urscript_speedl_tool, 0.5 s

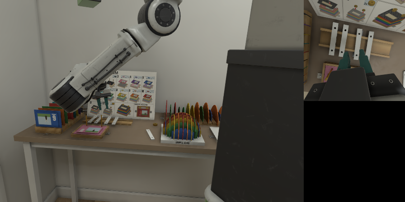R -256 298 986, 3 94 33, 95 -13 29, 26. Base. Camera 372, 1 25 97, 100 -4 0

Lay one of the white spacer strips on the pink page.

speedl(in_tool([0.008, 0.027, 0.097, 0.14, -0.57, 0.54]), a=5)
rq_move(184)
set_base([0.000, 0.000, 0.000])
